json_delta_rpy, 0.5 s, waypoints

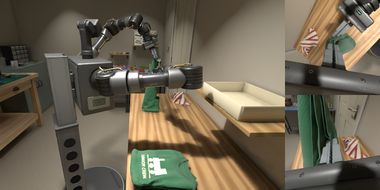R 562 -27 314, 63 74 -21, 77 -58 27, 3. L 538 8 438, 30 -30 -90, -93 11 -35, 4. Base. Camera -172 -943 566, 51 79 -34, 85 -53 2

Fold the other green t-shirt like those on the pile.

{"right": {"position": {"x": -15.0, "y": -21.3, "z": 38.0}, "rotation": {"roll": -2.5, "pitch": 10.9, "yaw": -0.4}, "grip": 0.00}, "left": {"position": {"x": -0.1, "y": 0.0, "z": 0.2}, "rotation": {"roll": 0.0, "pitch": 0.0, "yaw": 0.1}, "grip": 0.02}}
